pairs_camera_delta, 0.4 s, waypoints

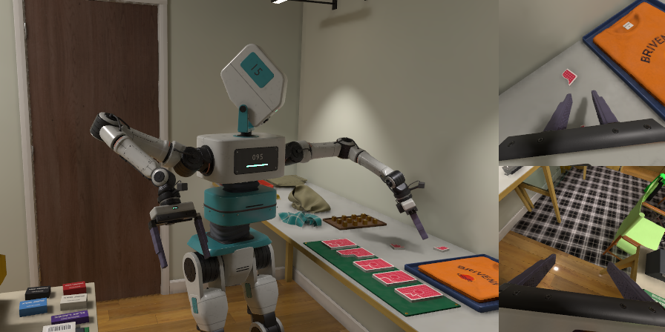R -186 272 1348, 31 89 -32, -82 9 -56, 128. L 724 284 1920, 47 88 5, -19 16 -97, 49. Base. Camera 664, 2 -99 -17

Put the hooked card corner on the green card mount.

R: position x=+0 y=+0 z=+0 | L: position x=+55 y=+0 z=+10 rotation rx=+0.8 ry=-24.9 rz=-4.6 | base forward=+0 left=+0 turn_left=+0.0
